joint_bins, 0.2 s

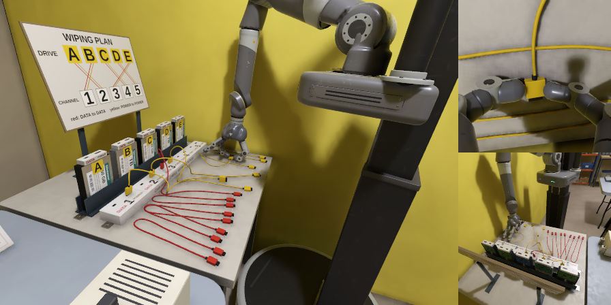R joints 11 63 2 114 15 -1 -36, 492 -63 11, 6 1 -100, 98 18 6, 19, tips 0 -23 158, 30 125 157, 0 20 159, -30 124 157. Torso joints 864. Base. Camera -53 755 454, 52 -76 -39, -80 -59 8

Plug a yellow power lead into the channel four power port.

128 125 128 131 128 128 128 42 128 127 128 128 128 128 128 130 128 128 128 128 128 128 128 128
